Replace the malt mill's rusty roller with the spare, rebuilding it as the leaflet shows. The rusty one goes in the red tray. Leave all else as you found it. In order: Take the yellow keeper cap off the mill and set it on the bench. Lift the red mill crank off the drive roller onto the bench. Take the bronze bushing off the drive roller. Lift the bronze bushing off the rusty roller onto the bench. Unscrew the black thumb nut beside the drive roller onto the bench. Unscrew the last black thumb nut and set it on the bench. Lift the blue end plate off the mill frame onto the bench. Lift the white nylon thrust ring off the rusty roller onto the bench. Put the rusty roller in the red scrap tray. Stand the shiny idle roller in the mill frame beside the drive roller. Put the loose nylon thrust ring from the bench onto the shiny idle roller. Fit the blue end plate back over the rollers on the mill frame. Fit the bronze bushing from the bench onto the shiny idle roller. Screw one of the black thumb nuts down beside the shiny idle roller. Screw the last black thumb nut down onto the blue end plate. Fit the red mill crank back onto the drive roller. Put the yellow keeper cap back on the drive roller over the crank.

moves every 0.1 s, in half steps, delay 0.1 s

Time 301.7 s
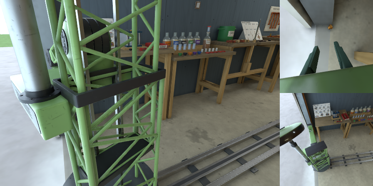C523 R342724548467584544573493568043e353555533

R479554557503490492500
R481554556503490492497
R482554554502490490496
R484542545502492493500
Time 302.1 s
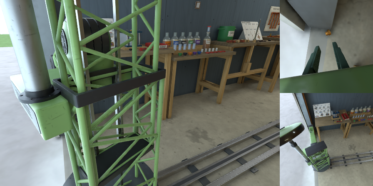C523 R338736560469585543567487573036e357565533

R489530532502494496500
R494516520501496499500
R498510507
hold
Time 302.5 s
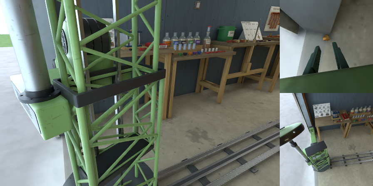C523 R336742567470586542563484576036e360572532

R500500503
hold
hold
hold
R494514505494494497497
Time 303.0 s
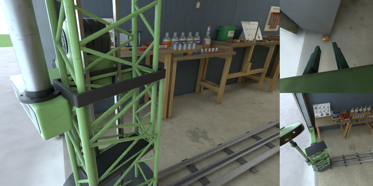C523 R336742567470586542563484576036e361573532

R488528514490490495496
R488534517490490495500
R487532515490490495500
R488530514490490495500
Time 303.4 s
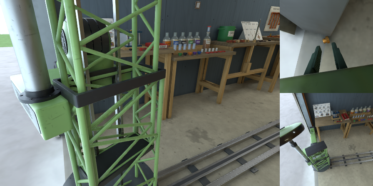C523 R334747570470588536558487580032e363577531

R491522514492492497500
R497514508494496497500
R500508503497498500500
hold
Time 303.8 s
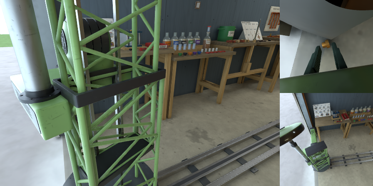C523 R332752572471591529553490584032e365582530

R499500501500500500500
hold
R500500500
hold
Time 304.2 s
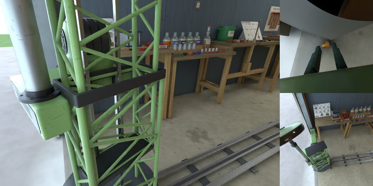C523 R332753572471591528553491584032e366583530

hold
hold
R499502501
R499506501
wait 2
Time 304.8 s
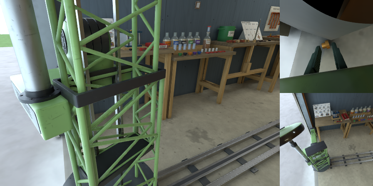C523 R332753572471591528553491584032e366583530

hold
R500498500
Re497496506
Re494496508
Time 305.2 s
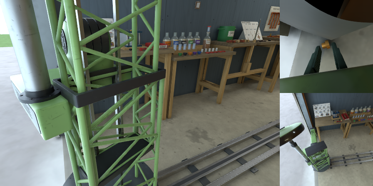C523 R332753572471591528553491584032e366583530

Re493498510
R500500500e494498508
Re497500506
hold
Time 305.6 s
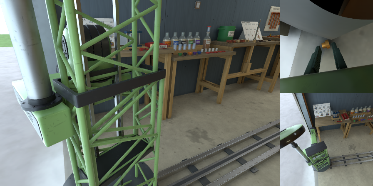C523 R332754572471591528553491584032e365583532

hold
hold
hold
hold
R497506503
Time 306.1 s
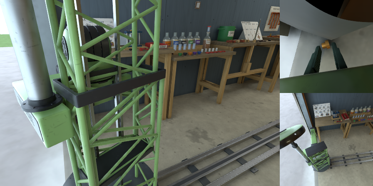C523 R332753572471591528553491584032e365583532

R494510503
R494512503
R496510504
hold
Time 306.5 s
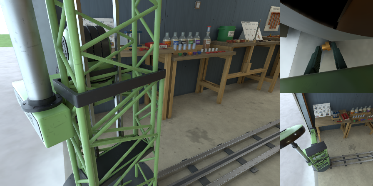C523 R331755573471591528553491584032e365585531

hold
hold
R500500500500500500468
hold
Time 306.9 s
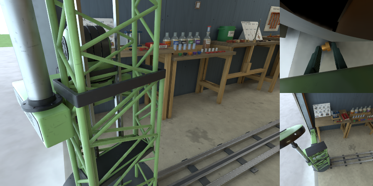C523 R331756573471591528553491584032e365586531

hold
hold
hold
hold
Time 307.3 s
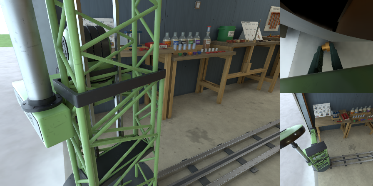C523 R331756573471591528553491584021e365586531

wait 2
R500490489
R501480477
R502476476
R502480479
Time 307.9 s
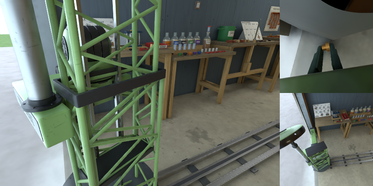C523 R331754571471591528553491584021e363583531

R502486485
R500494492
hold
R500498500
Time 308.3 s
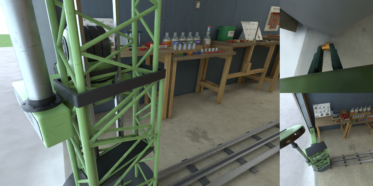C523 R331751567471591528553491584021e361579532

hold
hold
hold
R505488482500506503500
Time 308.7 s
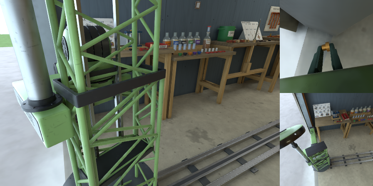C523 R331750567471591528553491584021e361579532

R511474462501512504500
R518462448503518506500
R522456439503522506500
R522444439503522506500
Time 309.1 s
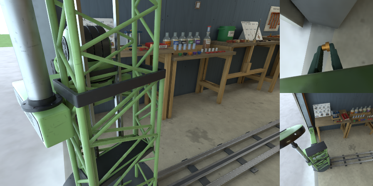C523 R334744558471590533562492578021e358573532

R522438441500518506500
R522426450500516506500
R521416458498514504500
R518408470499508501500
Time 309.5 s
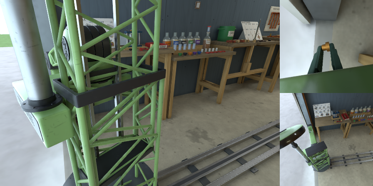C523 R339729546472588537573494569021e351560532

R517404477499506501500
R517402477497506503500
R515402478497506503500
R515402478497506503500
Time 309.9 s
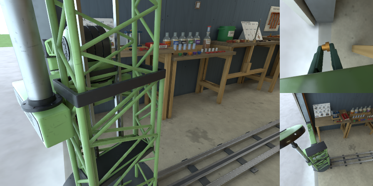C523 R343707540472588538576497565021e348540534

R515402478497506503500
R513402482499506501500
R513400485499504501500
R512400486499502501500
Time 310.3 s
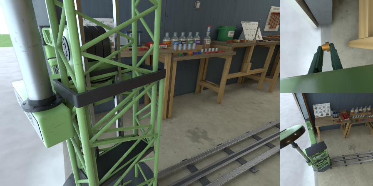C523 R346685536472588538579499561021e347519535

R510400488497502500500
R506400489
R506398492499502499500
R505398493499500499500
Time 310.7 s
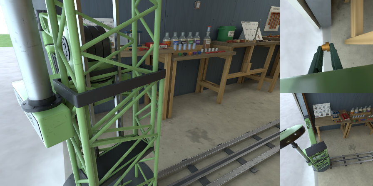C523 R349662533472589537580500560021e348497534

R503398494497500500500
R505400493496500498500
R506398495
R505398493497500497500
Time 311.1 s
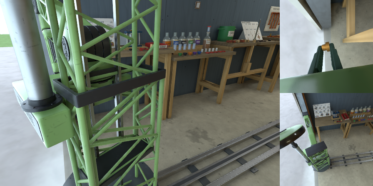C523 R350639531473590535580500560021e351472530

R505398493497500497500
R503398494497500497500
R504400496494500497500
R504400496492500494500
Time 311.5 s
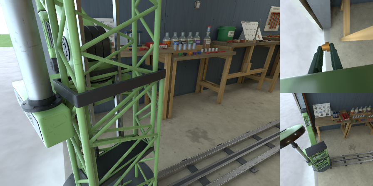C523 R351616530475591533580500560021e357447522

R504398496490500493500
R503398494490500493500
R502400496489500491500
R502400496489500491500
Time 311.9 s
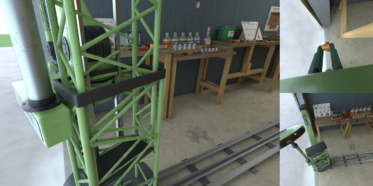C523 R352594529480594527580500560021e366421510

R503398497488500492500
R503398497486500491500
R503398497488500490500
R502400496488500490500
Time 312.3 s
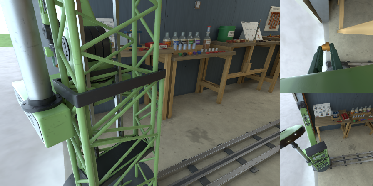C523 R352571528487598518580500560021e377399496

R502400496488500490500
R502398496489500491500
R504398496488500492500
R503402497488500492500
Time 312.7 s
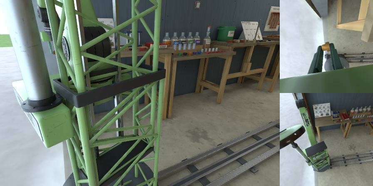C523 R353548527494599509580500560021e387383481

R501408499489500491500
R502424496490500493500
R503444497492500494500
R500472500
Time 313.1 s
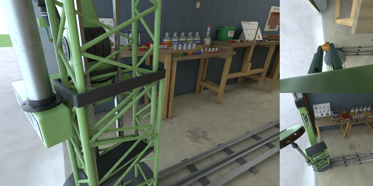C523 R353529526499600501580500560021e395374471

hold
hold
hold
B499499500
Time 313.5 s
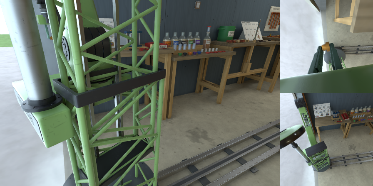C523 R353527526500600500580500560021e396373469

B498496500
B497490499
B495483498
B492475498
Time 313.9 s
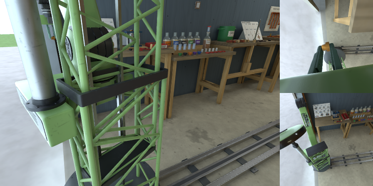C523 R356527528500600500580500560021e398373470

B490469497
B488463497
B486457496
B484451496
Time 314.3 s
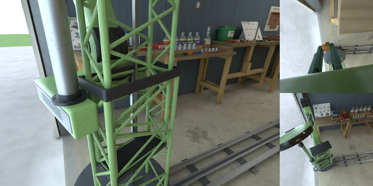C523 R371527536500600500581500559021e411373477

B483447495
B483443495
B482440494
B480438494
